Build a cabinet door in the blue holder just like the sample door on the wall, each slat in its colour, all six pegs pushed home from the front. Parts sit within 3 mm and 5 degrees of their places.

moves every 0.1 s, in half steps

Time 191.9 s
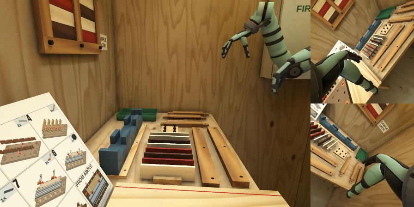C514 R591502473500600500404500528080t513490603i518589604m503589605e657516474 L585521363500600500596500472081t513510603i518411604m503410605e646537346

R502496498t500501500 L502496498m500501500
R516494499499498506500t500506501i500494501m500494500e514508513 L499502518502496502500t500494501i500506501m500506500e493504468
R536492500497492516500t500511501i500489501m500488500e539520533 L494514546507490505500t500489501i500511501m500512500e484506428
R542496503496492524500t500515501i500488501m500488500e554534527 L489526567511486508500t500488501i500512501m500512500e475500410
R533500508497496530500t500512500i500489500m500488500 L485534579514482511500t500491500i500508500m500507500e469490422
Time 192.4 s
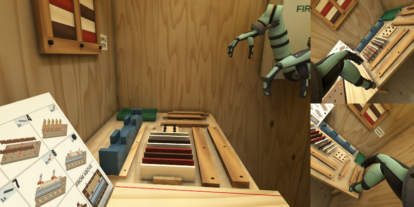C514 R597501474486599498404487524062t513503605i518577606m503578605e664520479 L583525374496600504598505481063t513499605i518423606m503422605e643537335

R520504514501502533500t500511500i500489500m500488500 L478540581517480509500t500488501i500507501m500503500e475488455
R510508514505508531500t500510500i500490500m500488500 L472544578519482509500t500499500i500501500m500502500e484492485
R506506515509512530500t500505500i500496500m500495500 L467546576521484510500t500496500i500501500e489494496
R506506513513514529500t500504500i500495500m500496500 L464552569523488506500t501482497i500510499m500507499
R506504511516516527500 L461556562526494502500t500500499i500500499m500503500
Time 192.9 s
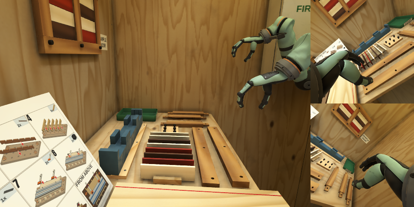C514 R598503478459591508414458530039t513513605i518565606m503565605e679530478 L574539396488597520599512497042t513484604i518432606m503428605e638535331

R510502510514518527500t501515498i500489498m500494499 L458560556529500499500t500498500i500503500m500504500
R513502508514518527500t500503500i500497500m500498500 L459566552528504493500t499509501i500496500m500499501
R515502509516518525500t500498500i500502500m500501500 L463568549529510487500m500499500
R519500507517516521500m500502500 L470562544527512486500t500505500
R523498508513512518500m500501500 L479552537521510485500
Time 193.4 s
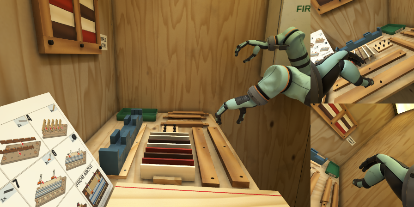C514 R601503482443577528431436535035t513516604i518563605m503564605e692536477 L564557410500590543600503493052t513493605i518428605m503428605e633532332

R519498507508508512500 L490532525514508490500
L498510510
L502500500
hold
hold
hold
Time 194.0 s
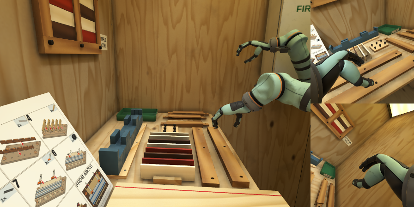C514 R603504482441574531434433535036t513515604i518563605m503564605e696537477 L563560412504589546600500491053t513494605i518428605m503428605e632531333

R502496498
L502494498
R503494496
L502496498
R502496498
hold
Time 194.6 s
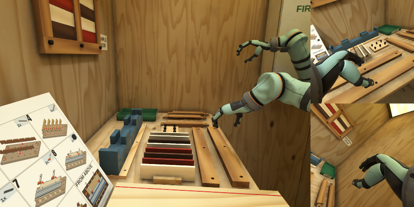C514 R603503482441574531434433535036t513515604i518563605m503564605e695537477 L563560412504588546600500491053t513494605i518428605m503428605e632531333

R502500498e501504494 L502498498
R502510498e493528460 L502510498e509518510
R500526498e483556430 L502528498e520544524
R500542498e483568422 L502542498e525562531
R500546498e484566426 L500548498500500500500e525562531
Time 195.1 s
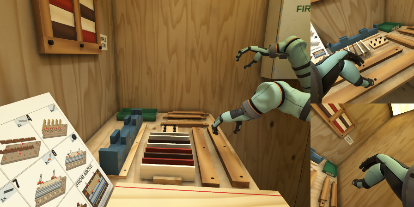C514 R603511482441575531434433535036t513515604i518563605m503564605e694547465 L564568412505588547600500491053t513494605i518428605m503428605e636539337

R500542498e483556432 L500542500e523558530
R502532498e476548439 L502530500e521554530
R504514499e469536444 L502514500e519544532
Re476514459 L502500498e514522525
hold
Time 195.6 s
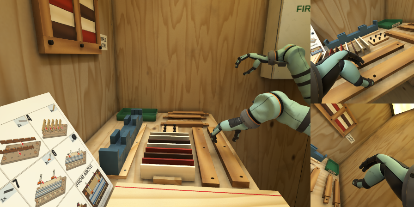C514 R603517482441574531434433535036t513515604i518563605m503564605e687558449 L563574412504588547600500491053t513494605i518428605m503428605e641552344

hold
hold
hold
L500516500e494500489
L500532500e486498475
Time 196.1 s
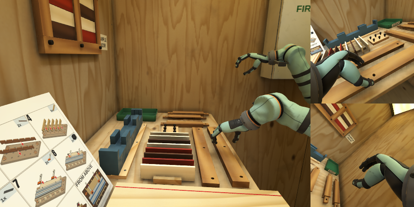C514 R603517482441574531434433535036t513515604i518563605m503564605e687558449 L563575413504588546600500491053t513494605i518428605m503428605e641551344

L500536498e483496471
L500534498e484494475
L502528498e487496482
L502520498e490496486
L502510498e493498493
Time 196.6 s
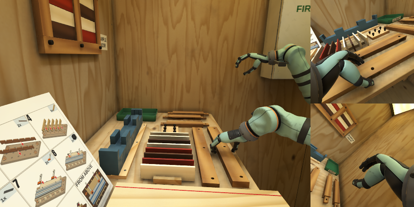C514 R603517482441574531434433535036t513515604i518563605m503564605e687558449 L563585412504588546600500491053t513494605i518428605m503428605e638550338

hold
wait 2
Lt500495500i500505500m500505500
hold
Li500505500m500505500
Lt500496500i500505500m500505500
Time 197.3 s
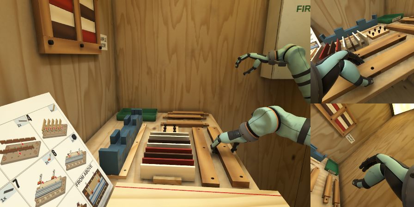C514 R603517482441574531434433535036t513515604i518563605m503564605e687558449 L563585412504588546600500491044t513489605i518433605m504433605e637550337

Lt500496500i500502500m500505500
Lt500500499m499500500
Lt501487498i500508499m500503499
Lt502475495i500516497m500508498
Lt503467490i499522494m501512497
hold
Lt503467490i499523494m500513497
hold
Lt503467489
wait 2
L500472500e484492487
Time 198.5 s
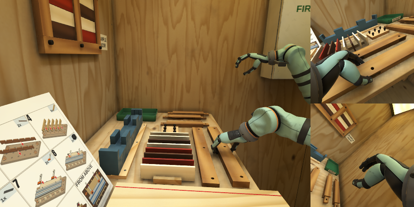C514 R603517482441574531434433535036t513515604i518563605m503564605e687558449 L563585412504588546600500490039t513486604i517435605m503435605e637550337

L504446503502502498500e466480474
L514428513503510492500e457472477
L526414525504520487500e458472495
L539408533503526480500e463474512
L548406539502528478500e464470522
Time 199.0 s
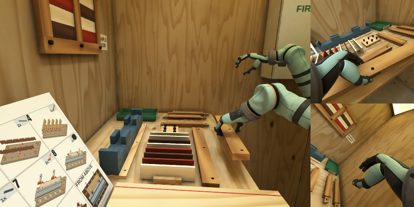C514 R603517482441575532434433535036t513515604i518563605m503564605e687558449 L567569416515587547598493481039t513486604i517435605m503435605e628544334

L554406540501526480500e465468528
L558408540499522482500e457458525
L564412543493516481500e451448526
L564418541489510482500e457448539
L558428538486502485500e462448542
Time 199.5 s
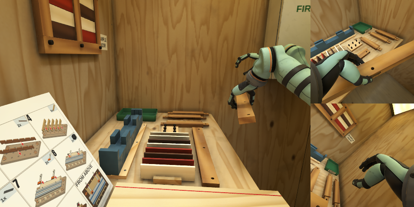C514 R603517482441574532434433535036t513515604i518563605m503564605e688557449 L585544428541583539589473464039t513486604i517435605m503435605e617533342

L551440535486498487500e460440532
L529464521491498492500e471456517
L509484506t502467489m501513496
hold
L503494496
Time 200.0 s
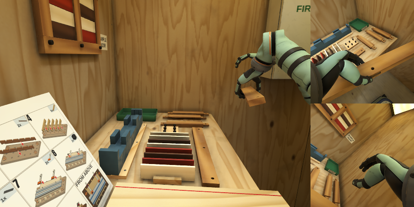C514 R603517482441575531434433535036t513515604i518563605m503564605e687558449 L592536433545583533588466467039t513486604i517435605m503435605e612525346

hold
B506501502
B516503506
R496500499500500500500 B526504510
B536506513
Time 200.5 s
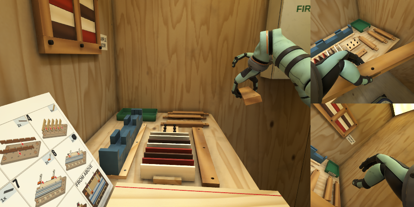C514 R596517481440574530434433534036t513515604i518563605m503564605e680558449 L586536432544583534589466468039t513486604i517435605m503435605e606525346

B545508517
B553509520
B557510521
B560511522
B561511523
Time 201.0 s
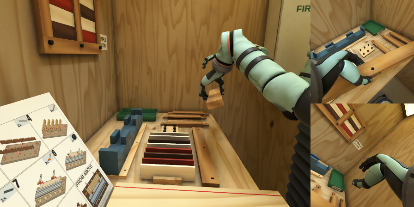C514 R558517476438574526431433529036t513515604i518563605m503564605e646558450 L552536426542583537591466475039t513486604i517435605m503435605e580525341

B560510522
B557509521
B552509519
B544508516
B535506513
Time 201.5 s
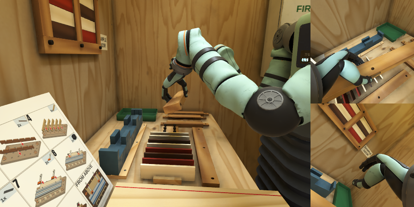C514 R521518468437575521429433523036t513515604i518563605m503564605e611558448 L519537417539583541592465482039t513486604i517435605m503435605e554525335

B526504510
B515502506
hold
hold
hold
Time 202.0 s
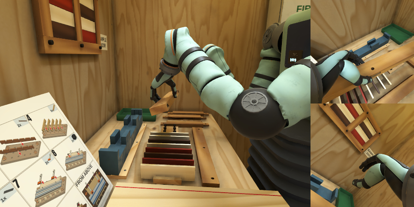C514 R513517465436574520429433522036t513515604i518563605m503564605e603558448 L512536415538583541593466484039t513486604i517435605m503435605e547525333

hold
Lt501467489
hold
hold
hold
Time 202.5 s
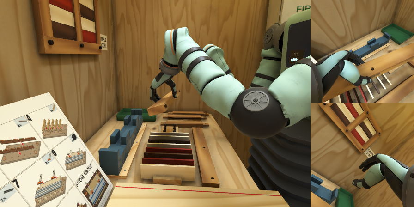C514 R513517465436574520429433522036t513515604i518563605m503564605e603558448 L511536415538583541592466484039t511486604i517435605m503435605e547525333

hold
hold
R504502487493490505500e516504525
R508506477488480508500e534506552
R511510471484472509500e544506562
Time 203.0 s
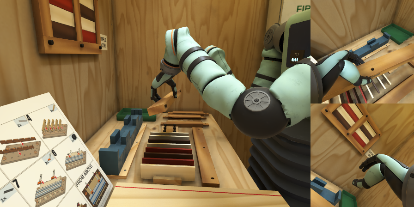C514 R514518462433573512430432520036t513515604i518563605m503564605e606558453 L511536414538583541593466484039t511486604i517435605m503434605e547525333

R513512470482470511500e548504553
R516510468480470513500 Lt505467489
R516508466480468513500
R514508468480468513500
R514508468477470514500
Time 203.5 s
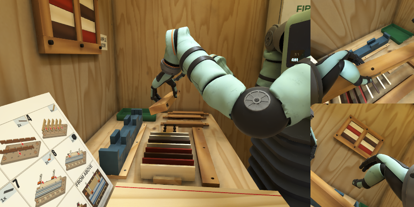C514 R517521453426564479433427513036t513515604i518563605m503564605e619559465 L512536415538583541593466484039t512486604i517435605m503435605e547525333

R516508468477470514500
R518508467479470515500
R520508465479472517500
R521508459477474518500
R525512449480480523500
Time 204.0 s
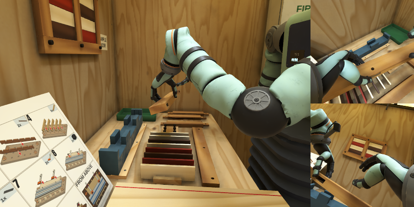C514 R521524442428546448441420512036t513515604i518563605m503564605e630555476 L512536415538583541593466484039t512486604i517435605m503435605e547525333

R528518440483490526500
R524522441494506523500
R515524448507522519500
R503524456515528517500
R496528463518528513500
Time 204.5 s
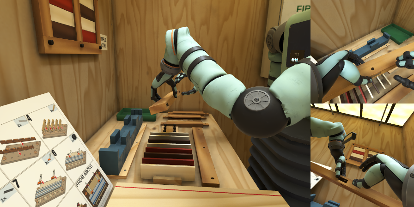C514 R525530429415529456460410517036t513515604i518563605m503564605e639558462 L512536415538583541593466484039t512486604i517435605m503435605e547525333

R491528470517526509500
R484526477513520506500
R473520481508510503500
R462514483
R458510487
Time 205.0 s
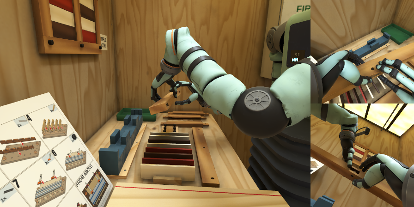C514 R518537423408528472467406513036t513515604i518563605m503564605e635560449 L512536415538583541593466484039t512486604i517435605m503435605e547525333

R462508487
R479504492
hold
hold
hold
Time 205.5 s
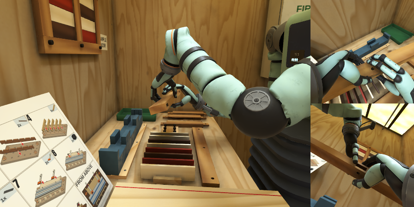C514 R512539421408528472467406513036t513515604i518563605m503564605e630561448 L512536415538583541593466484039t512486604i517435605m503435605e547525333

hold
Rt500508501i501496501m500496501
Rt500507501m499496501
Rt500508501i501496501m499496501
Rt501510499i500495500m500495500
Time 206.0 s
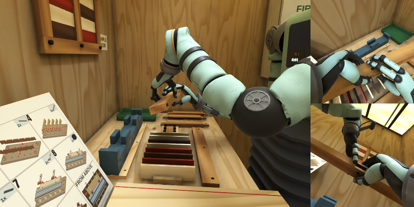C514 R512539421408528471467406513025t513522605i519560606m503560606e630561448 L511536415538583541593466484039t512486604i517435605m503435605e547525333

Rt501511499i500495500m500494500
Rt502512498i500494499m500494499
Rt501513497i500494499m500493498
Rt501513497i499493499m501493498
Rt500513497
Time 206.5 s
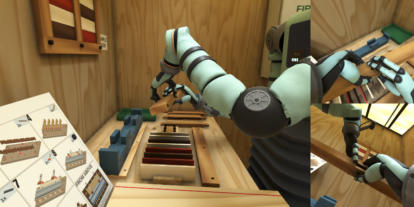C514 R512539421408528471467406513015t513527606i519555607m503556606e630561448 L511536415538583541593466484039t512486604i517435605m503435605e547525333

Rt499514497
hold
Rt498514496
Lt503474493i500518496m500510498
Lt501491499i500506499m500503499
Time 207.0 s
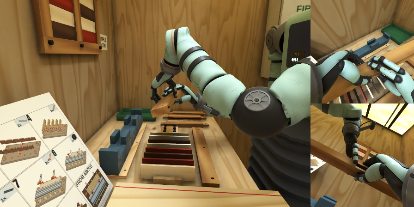C514 R513539421408528471467406513015t512528606i518555607m503556607e630561448 L511536415538583541593466484039t513487604i517435605m503435605e547525333

Lt500501500i500499500m500499500
Li500499500m500499500
Lt500501500i500499500m500499500
Lt500502500i500498500m500498500
Lt500506500i500495500m500495500
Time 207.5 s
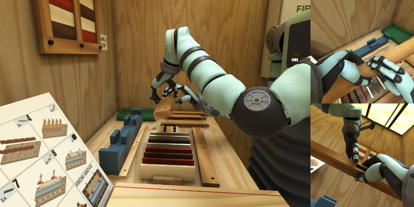C514 R512539421408528471467406513015t511527606i518555607m503556607e630561448 L512536415538583541593466484046t513490605i517432605m503431605e547525333

Lt500510500i500490500m500490500
L501494496t500507500i500493500m501493500
L490472486t500503500i500498500m501498500
L480448474500502502500
L480448464499506508500t500499500
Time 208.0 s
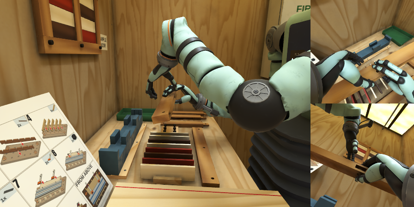C514 R512539421408528471467406513015t510527606i518554607m503556607e630561448 L508529411537583541593467483060t512497605i517425606m504425605e545522331

R502496500500500498500 L485458459500514514500
R497500506500494490500 L492472454499520520500
R490502512499486482500 L499484449500522524500
R485504518500482476500 L503494444500524526500e520526457
R483504519501482472500 L506498440500524526500e526532454
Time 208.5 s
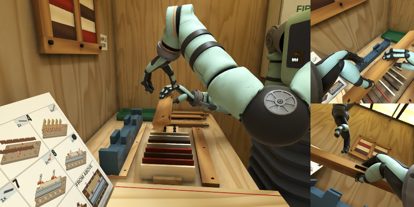C514 R510541424417542462452413509015t510527606i518554607m503556607e627561453 L506525397526590534593487464059t512496605i517425606m504425605e546523321

R480504521501480470500 L511504435498524526500e531532448
R481502519503480470500 L516506432498524526500
R479502519503482470500 L516510428498524526500
R476500520503482468500 L517512426500524526500
R474498520505484468500 L519514424499522528500
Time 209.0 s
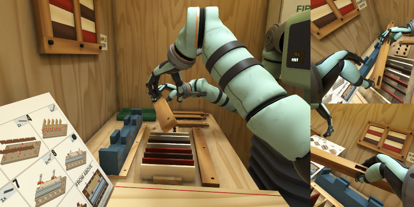C514 R503543429441564450428431496015t509527606i518554607m503556607e614558466 L509528377508595530583510445059t512496605i517425606m504425605e558532305

R475498518505486468500 L519514422497522528500e564534448
R473498518505486468500 L519514422498524526500e565530454
R468498519506486466500 L519514424498524526500e566526456
R466496519508490467500 L517512424498522526500e566522460
R465494516508494467500 L517508426498520526500e563518466
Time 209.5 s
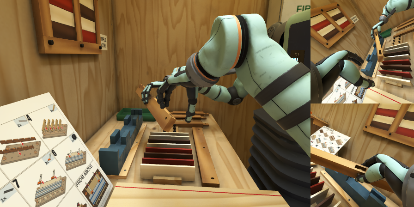C514 R495545434471581449411457483015t509527606i518554607m503556607e596548479 L513532356488595528563529428059t512496605i517425606m504425605e576540291

R461494516508500465500 L513504435496518522500e551510472
R459492515508504465500 L509502447497514518500e538506480
R459492515507512469500 L505500470498508510500
R459494513505518470500
R462492510502522474500
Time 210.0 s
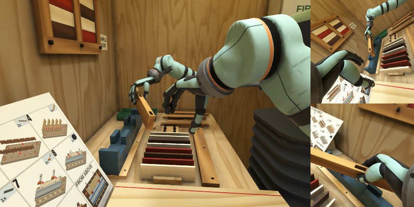C514 R484545437493589455401488490015t509527606i518554607m503556607e577535481 L514532346480594528553534423059t512496605i517425606m504425605e585542287

R468494507502526478500
R473496504499530480500
R473500502497530481500 L504496499
R469510493496524487500
R464520486495518491500
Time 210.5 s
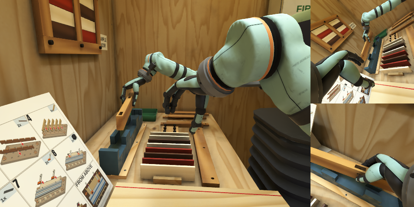C514 R476546437498589454401505513015t509527606i518554607m503556607e568529475 L515532346480594528554534423059t512496605i517425606m504425605e585541286

R476534484497510495500
R492542485500504500500
R502526490
R504506499
hold
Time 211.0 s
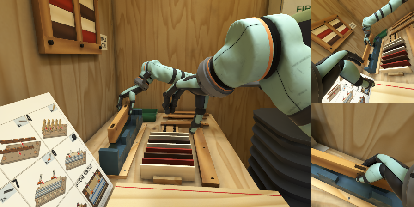C514 R472554434498588453402507518015t509527606i518554607m503556607e567530471 L514532346481594528554534423059t512496605i517425606m504425605e585541286

hold
hold
hold
R502494502
hold
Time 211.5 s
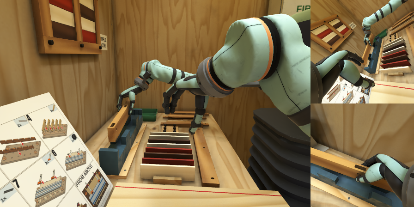C514 R472554434498588453402507518015t509527606i518554607m503556607e567530471 L514532346481594528554534423059t512496605i517425606m504425605e585541286

hold
hold
R504510501496504501500
R506526503493506503500
R506524503493506503500
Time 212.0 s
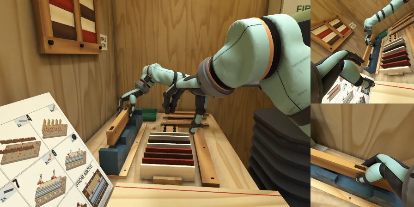C514 R473558435495587451402506521015t509527606i518554607m503556607e568532471 L514532346481594528554534423059t512496605i517425606m504425605e585541286

R506516501496504501500
R504512501
R502512500
R502516500
R504518501
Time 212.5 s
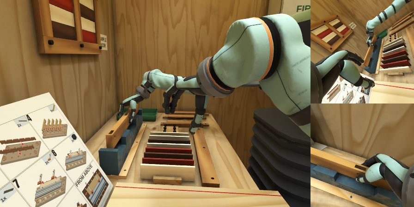C514 R473564434494586449403506522015t509527606i518554607m503556607e570534470 L514532346481594528554534423059t512496605i517425606m504425605e585541286

R504520503
R504520503
R502516500
R502510500
R504504501
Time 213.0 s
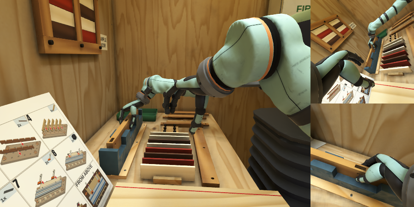C514 R473569435494586449403506522015t509527606i518555607m503556607e570535469 L514532346481594528554534423059t512496605i517425606m504425605e585541286

hold
R502496500
hold
Rt501507498i500496499m500495498
Rt500502500i500499500m500498500
Rt500499500i500501500m500501500
Ri500502500
R504492503t500499500i500502500m500502500
R505468517t500498500i500503500m500503500
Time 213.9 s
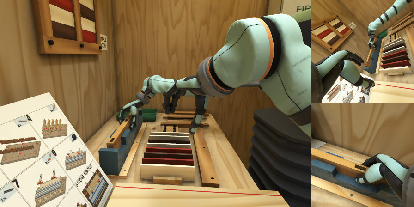C514 R473569435494586450403506522019t509525606i518557607m503558607e570535469 L514532346481594528554534423059t512496605i517425606m504425605e585541286

R507446532500502500500t501494499i500504499m500505499
R513442541502508500500t502490499i500507499m500508499
R523448544502516500500t503487499i499511499m500511499
R534458550504526501500t502485499i499513499m500514499
R545470556506532501500i500508499m500509499
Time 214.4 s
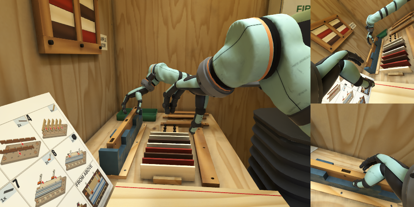C514 R477556446488587453406505534046t512512605i518569606m503572606e575536477 L514532346481594528554534423059t512496605i517425606m504425605e585541286

R554480562504534503500t501494499m500503499
R560486567504536503500t501498500m500498500
R565492570504536501500m500497500
R569498573506534501500
R571504573504534503500
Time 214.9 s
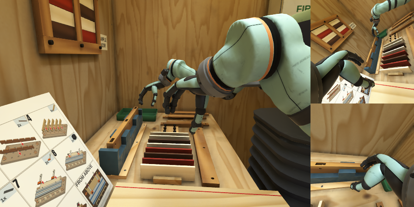C514 R493552465471588463422501563054t513506605i518572605m503573605e591543484 L515532346481594528554534423059t512496605i517425606m504425605e585541286

R572508575504536503500
R573512573504536503500
R573514571502534502500
R575518572502534502500 L502498500
R573520571502536502500
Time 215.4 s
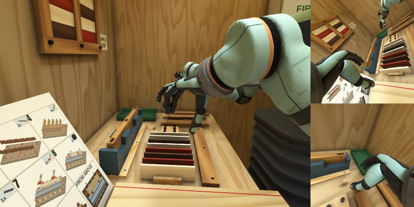C514 R512556485458588476446497584054t513506605i518572605m503573605e611549486 L515532346481594528554534423059t512496605i517425606m504425605e585541287

R571522569500536502500
R572524567500536502500
R568526564500536502500e561508490
R565528560499536504500e553506487
R560528555497536504500e544510479
